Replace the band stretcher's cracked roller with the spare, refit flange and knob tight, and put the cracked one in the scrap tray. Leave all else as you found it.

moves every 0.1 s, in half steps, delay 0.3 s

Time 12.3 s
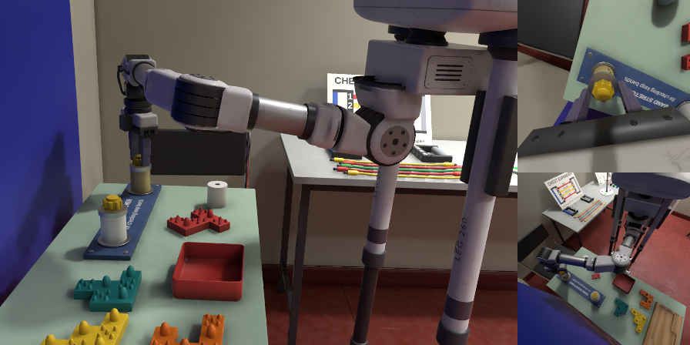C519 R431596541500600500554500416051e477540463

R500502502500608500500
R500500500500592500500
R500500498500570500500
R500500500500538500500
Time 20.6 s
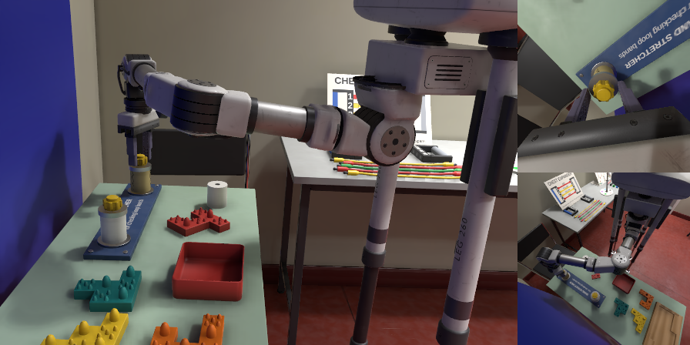C519 R431596541500600500457500410051e476543463

R500500500500500500460
R500500500500500500460
R500500500500500500460
R500500500500500500460
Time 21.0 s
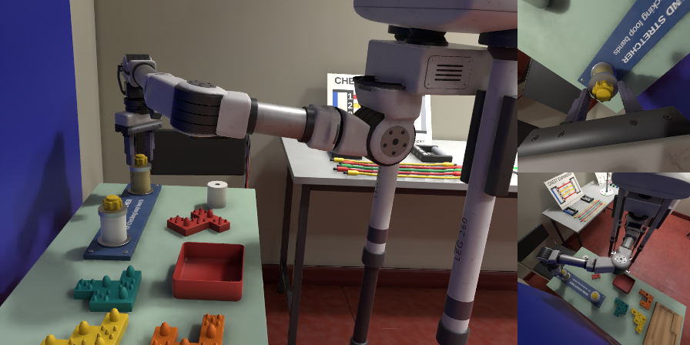C519 R431596541500600500442500418051e476544463

R500500500500500500490
R500500500500500500490
R500500500500496500490
R500500500500472500500
R500500500500446500500
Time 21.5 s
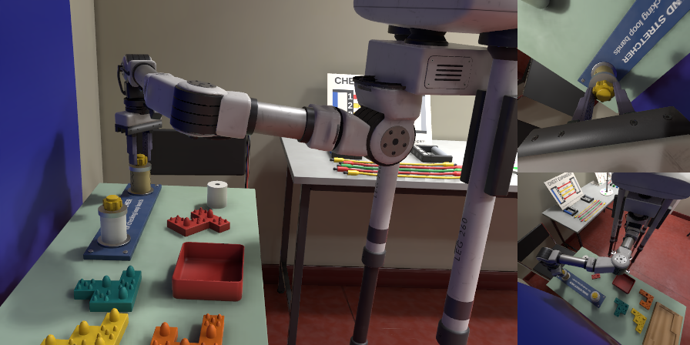C519 R431596541500600500442500419035e476544463

R500500500500420500500
R500500500500400500500
R500500500500390500500
R500500500500388500500
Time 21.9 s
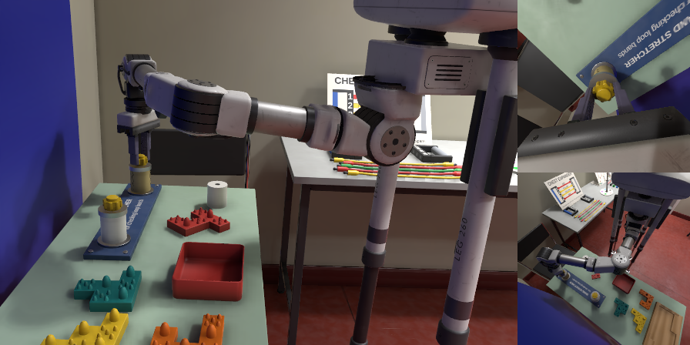C519 R431596541500600500467500406035e477543463

R500500500500388500500
R500498500500388500500
R500498500500388500500
R500498498500388500500
